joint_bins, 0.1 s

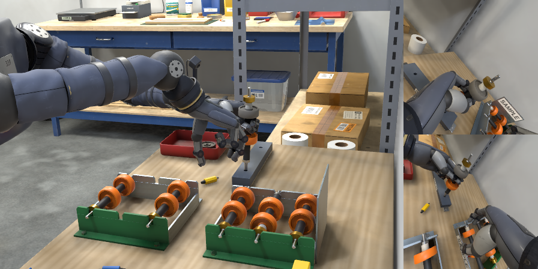R joints 94 36 -93 86 81 -55 21, 641 -108 131, 0 -1 -100, 84 55 0, 54, tips 14 12 124, 24 81 125, 6 82 125, -10 40 66, -21 39 60. L joints 52 33 -59 99 7 -46 143, 690 57 141, 55 -80 -24, -79 -59 16, 0, tips 15 -43 122, 23 -51 124, 7 -53 123, -10 -43 56, -22 -41 51. Torso joints 627. Base. Camera 805 -1070 523, -19 92 -33, 98 18 -4

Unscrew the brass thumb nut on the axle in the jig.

128 128 128 128 128 128 128 144 128 128 128 128 128 128 128 128 128 128 128 128 128 128 128 128 128 128 128 127 128 128 0 128 128 128 128 128 128 128 128 128 128 128 128 128 128 128 128 128 128 128
